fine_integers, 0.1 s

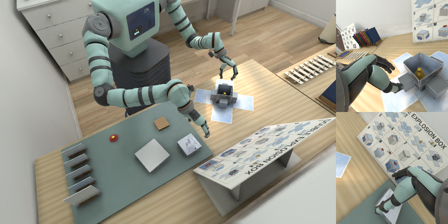R 626 -223 101, 1 11 -99, 99 -11 -1, 81, tips 13 -11 103, 18 89 104, 3 90 105. L 561 133 87, 19 -36 -91, -91 -42 -3, 41, tips 13 -13 104, 18 -67 105, 3 -66 105. Base. Camera 814 -574 740, -43 42 -80, 75 65 -7
62576,-22281,10100,-22841,-20387,-1192,8060,1279,-1059,10293,1803,8897,10429,320,8952,10493,56092,13329,8657,24303,-15703,5393,4124,1264,-1250,10448,1754,-6668,10550,328,-6602,10517,0,0,0

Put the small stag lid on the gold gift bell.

62499,-26783,10126,-24575,-19216,-208,8060,1285,-1090,10276,1799,8894,10440,320,8974,10489,56086,13325,8650,24307,-15698,5391,4136,1258,-1260,10449,1751,-6596,10550,333,-6563,10514,-1,-2,0
